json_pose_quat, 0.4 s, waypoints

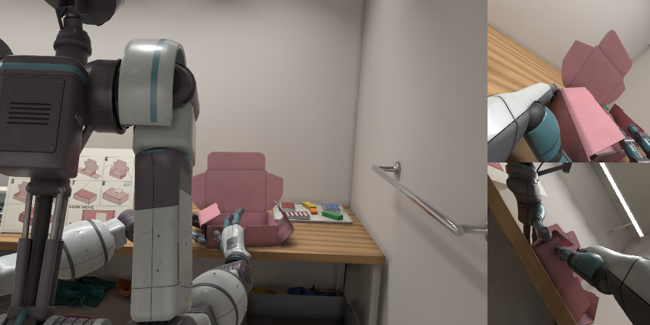R 495 -376 822, 86 -35 -37, 47 27 84, 28, tips 90 108 107, 43 152 141, 7 162 149. L 574 -253 827, 6 -94 -34, -100 -7 1, 119, tips 21 40 133, 30 -155 135, 6 -157 135. Base. Camera -930 -379 1329, 98 1 -17, 2 -100 3
{"right": {"position": [0.495, -0.376, 0.822], "rotation": [0.523, 0.569, 0.602, 0.201], "gripper": 0.028, "thumb": [0.090, 0.108, 0.107], "index": [0.043, 0.152, 0.141], "middle": [0.007, 0.162, 0.149]}, "left": {"position": [0.574, -0.253, 0.827], "rotation": [0.393, 0.601, -0.557, 0.418], "gripper": 0.119, "thumb": [0.021, 0.040, 0.133], "index": [0.030, -0.155, 0.135], "middle": [0.006, -0.157, 0.135]}, "base": [0.000, 0.000, 0.000]}

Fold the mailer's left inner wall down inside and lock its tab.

{"right": {"position": [0.499, -0.377, 0.826], "rotation": [0.523, 0.577, 0.598, 0.190], "gripper": 0.029, "thumb": [0.090, 0.108, 0.106], "middle": [0.007, 0.161, 0.149]}, "left": {"position": [0.570, -0.254, 0.828], "rotation": [0.391, 0.600, -0.558, 0.419], "index": [0.031, -0.153, 0.136], "middle": [0.006, -0.156, 0.135]}}
